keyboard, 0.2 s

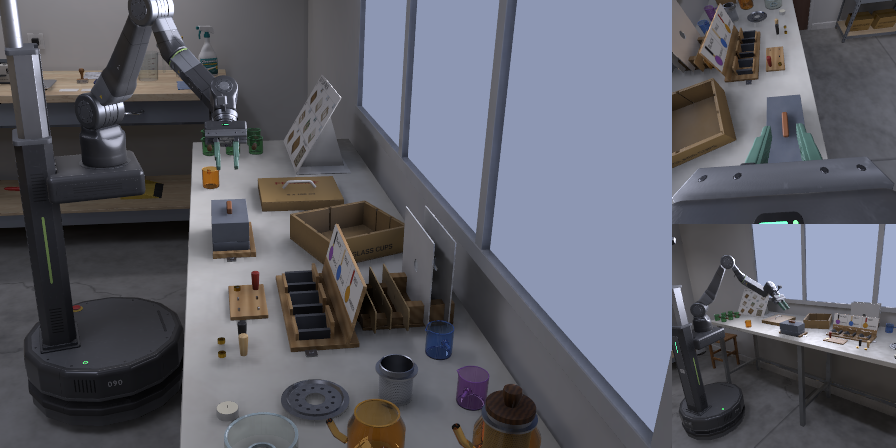R -275 582 1855, 12 71 -70, -99 0 -16, 35. Base. Camera 784, 1 37 93, 100 -2 0

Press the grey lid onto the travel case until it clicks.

> a1 r12 w9
